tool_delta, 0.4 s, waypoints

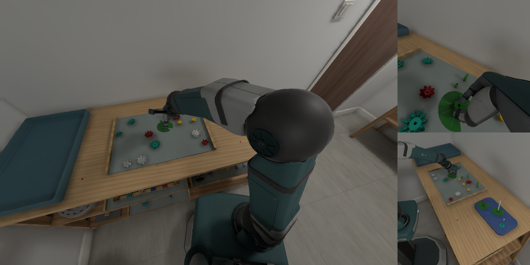R -169 510 442, -28 94 -17, -19 12 97, 6, tips 15 32 124, 15 61 125, 6 45 62. Camera 615, 0 80 61, 100 0 0

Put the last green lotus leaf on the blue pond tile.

R354534420488501528494t501512496i502488496m500500500
